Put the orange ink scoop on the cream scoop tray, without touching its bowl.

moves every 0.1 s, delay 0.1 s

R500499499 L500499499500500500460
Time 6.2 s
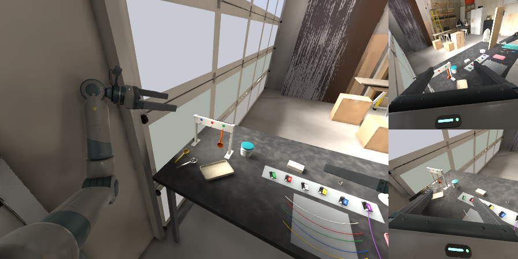C532 R614591335478542588594533508128e637631226 L479563404590528534535500406128e421617340

L502502500500499500460
L506508503499497501460
L514518507498493502460
L522529511497489504462
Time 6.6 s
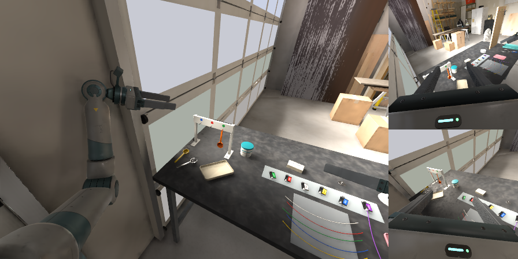C532 R614591335478542588594533508128e637631226 L480564404589529535537499407067e421618339

L528537514497485505500e519524488
L530541516496482506500e523525487
L531543517496480506500e526525487
L531543517495479506500e528523487
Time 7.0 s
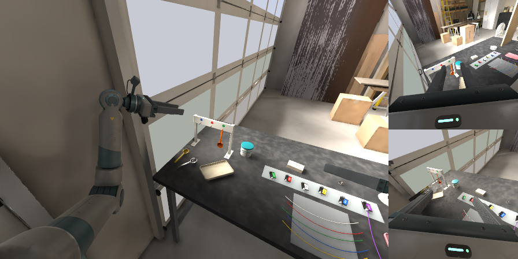C532 R614591335478542588594533508128e637631226 L489575409581535547551498414045e425624336

L530544516495479506500e530522487
L530544516495479506500e532520488
L531545516495480506500e535519488
L533547517495480506500e538518487
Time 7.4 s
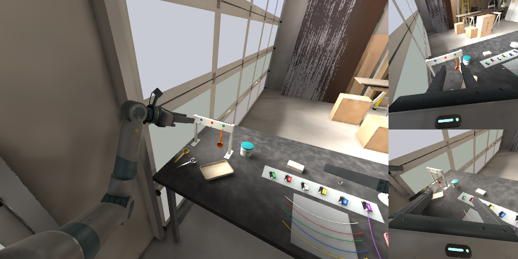C532 R614591335478542588594533508128e637631226 L498589415566543561569498427045e434631332

L535549518496481506500e541516487
L537552519496482506500e543515485
L540555520497486505500
L544556521498490503500e523509490
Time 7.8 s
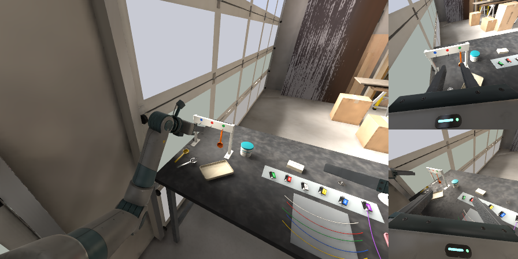C532 R614591335478542588594533508128e636631226 L510605421550550571582499443045e446636328

L547556522e501501500
L548555523e484491511
L543551522e479484517
L538545520e482480520
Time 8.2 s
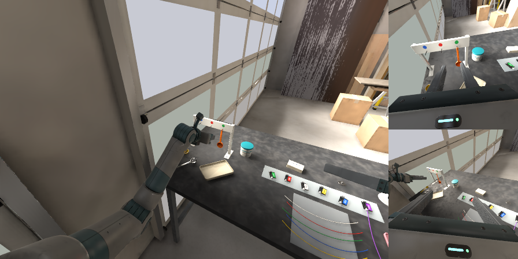C532 R614591335478542588594533508128e636631226 L525622428544552573586500448045e450637327

L529535516e487481518
L520524512e492484515
L511515508e496489510
hold
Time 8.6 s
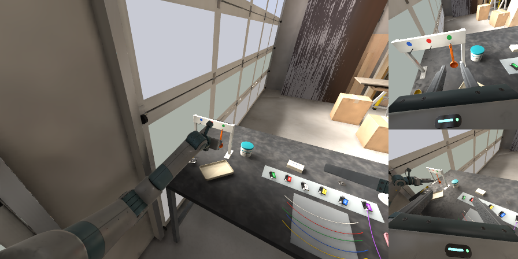C532 R614591335478542588594533508128e636631226 L534633433544552573586500449045e445632332

hold
hold
hold
hold
hold
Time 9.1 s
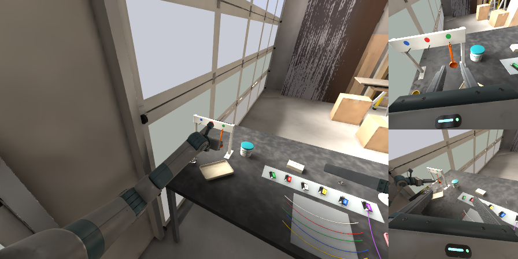C532 R614591335478542588594533508128e636631226 L535635434544552573586500448045e445631333

L499498499
hold
L498497499
L498498499
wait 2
L502501504500500500491
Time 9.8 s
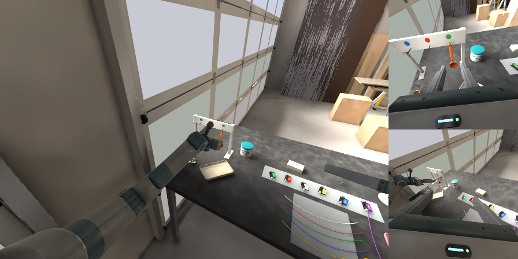C532 R614591335478542588594533508128e636631226 L535634434544552573585500448045e444631333

L505503509
L509506518
R499499499 L512509524
L513511527
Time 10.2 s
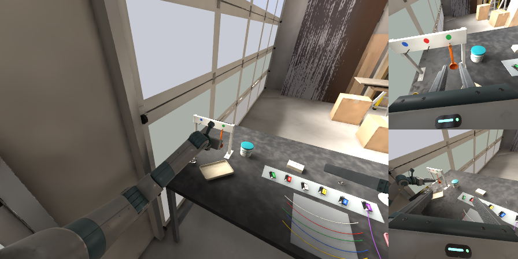C532 R614591335478542588594533508128e636631226 L537636437544552573585500448036e446630334

L513510527
L513507525
L511505521
L508502516
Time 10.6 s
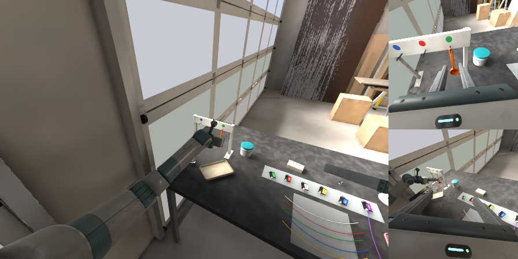C532 R614591335478542588594533508128e636631226 L541639446544552573585500448036e453626337

L506501511
hold
hold
hold
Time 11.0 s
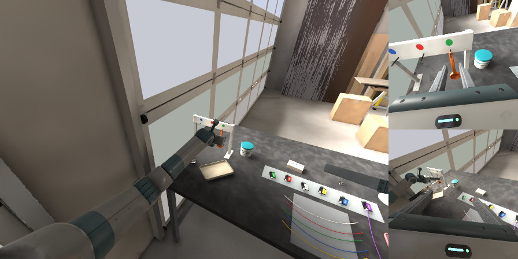C532 R614591334478542588594533508128e636631226 L544640449544552573585500448036e457623339

L499499500500500500464
hold
hold
hold
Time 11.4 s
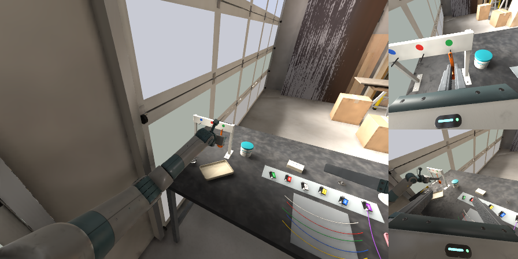C532 R614591334478542588594533508128e636631226 L544640449544552573585500448009e457622339

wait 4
L498499499
hold
hold
L497499498
L496498496
L494497492
L492497488
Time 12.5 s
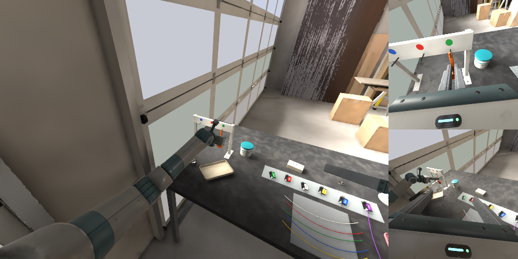C532 R614591335478542588594533508128e636631226 L543640449544552573585500448009e456623339

L489497484
L488497481499500499500
L489499482497498496500
L491502483493496492500
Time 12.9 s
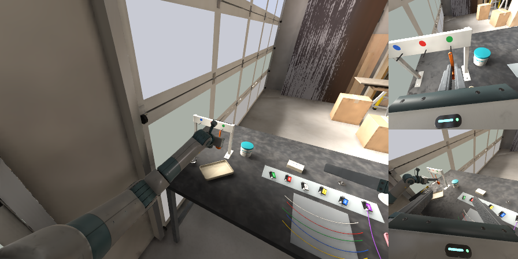C532 R614591335478542588594533508128e636631226 L540639444544552573586500448009e453625337

L493506483485491485500
L493509481478486478500
L494512479472481472500
L494512479469478470500
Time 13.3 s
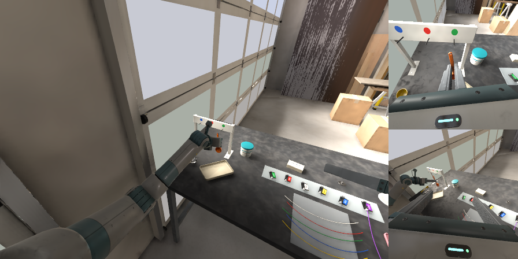C532 R614591335478542588594533508128e636631226 L538641439546557568588478459009e452629334

L495512480466475470500
L495512481465474471500e515505493
L496512482465473472500e509500498
L496512483465473474500e503497502
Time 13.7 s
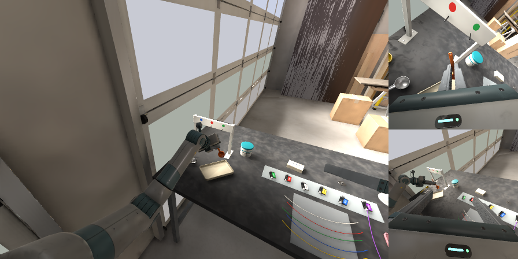C532 R614591335478542588594533508128e636631226 L537645433549564559581441496009e457634330

L496511484464472475500e500494506
L496511484464471476500e503495505
L496511484463470477500e501493506
L497512484463469479500e505495504
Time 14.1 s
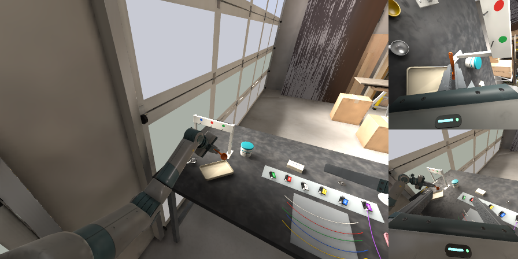C532 R614591335478542588594533508128e636631226 L536649428551571548557430543009e457633330

L497512484463468480500e507494504
L497513484463468482500e507494504
L496514484463467484500e511495502
L496514483463466485500e509496503
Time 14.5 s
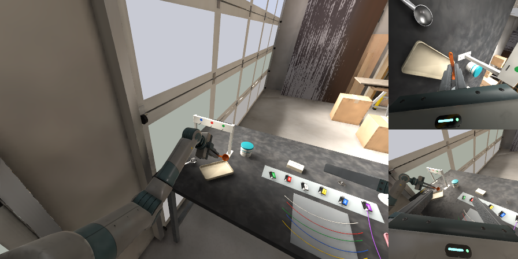C532 R614591335478542588594533508128e636631226 L535654424553577536522447582009e458632331

L496516483463466487500e508496503
L496518482465467489500e509498501
L496520483470472492500
L496521483477479494500
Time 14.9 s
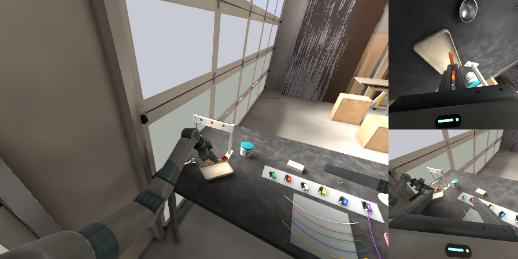C532 R614591335478542588594533508128e636631226 L534659419553581524483483597009e461631331

L496519486485487497500
L497515489
L498510493
L498505496
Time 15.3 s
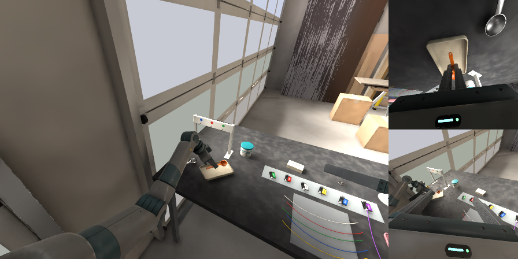C532 R614591335478542588594533508128e636631226 L533665415553583518469500595009e462633329

hold
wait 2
L499500500
L499503500
L499505500
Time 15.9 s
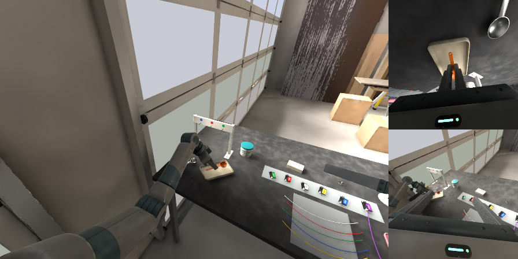C532 R614591335478542588594533508128e636631226 L533666414553583517469500595009e462634329

L499506499
L499507499
L499507499
L499506499
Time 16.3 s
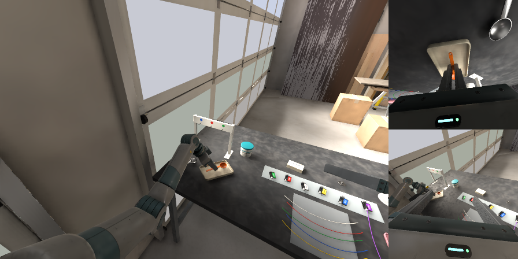C532 R614591335478542588594533508128e636631226 L533668414553583517469500595009e462634328

L499505499
L499504499
L499504499
L499504499
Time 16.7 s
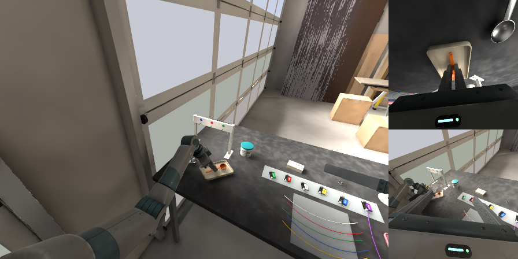C532 R614591335478542588594533508128e636631226 L533670414553583517469500595009e462635328

L499499499
hold
hold
hold
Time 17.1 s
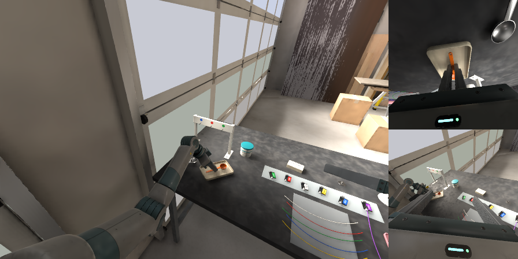C532 R614591335478542588594533508128e636631226 L533670414553583518469500595009e462635328

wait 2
L499499500500500500521
hold
L499499500
hold
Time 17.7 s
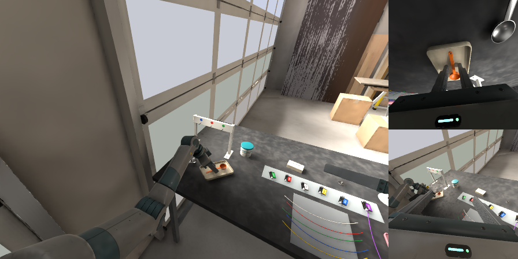C532 R614591335478542588594533508128e636631226 L533670414553583517469500595030e462635328

hold
L496495498
L493490497500500500540
L487479495500500500540
L480468493500500500540
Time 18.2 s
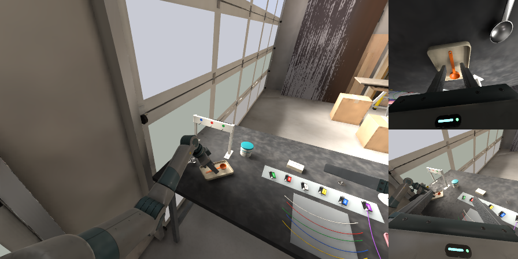C532 R614591335478542588594533508128e636631226 L532668414553583518469500595059e461635328

L475459491500500500520
L471453490
L470451489
L471451489e475490511
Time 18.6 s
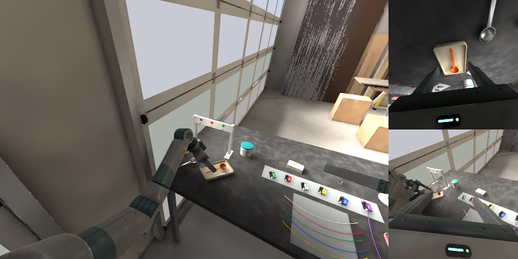C532 R614591335478542588594533508128e636631226 L524654411553583518468500595090e456635329

L474458491e475489512
L480468493e479490510
L487480495
L493489497
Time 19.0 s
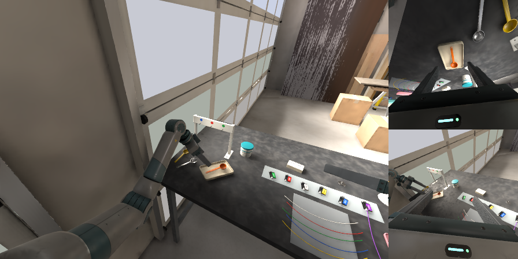C532 R614591335478542588594533508128e636631226 L518644409553583518468499595090e450633332

hold
hold
hold
hold
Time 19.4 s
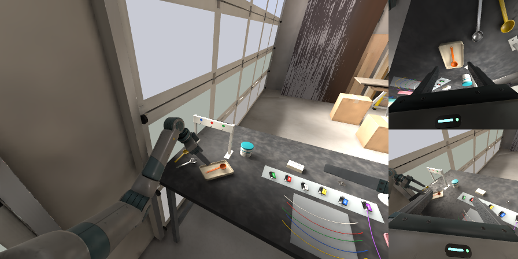C532 R614591335478542588594533508128e636631226 L517643409553583518469500595090e448632332

L499499499
hold
hold
hold
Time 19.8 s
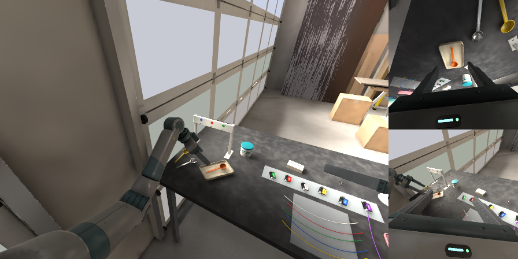C532 R614591335478542588594533508128e636631226 L517643409553583518469500595090e448632332

hold
hold
hold
hold
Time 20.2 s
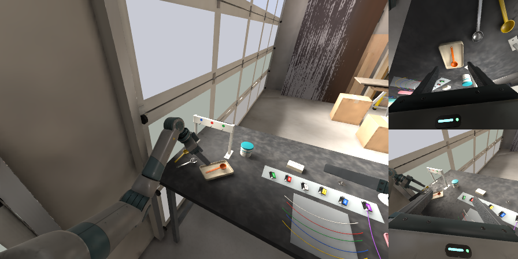C532 R614591335478542588594533508128e636631226 L517643409553583518469500595090e448632332

done
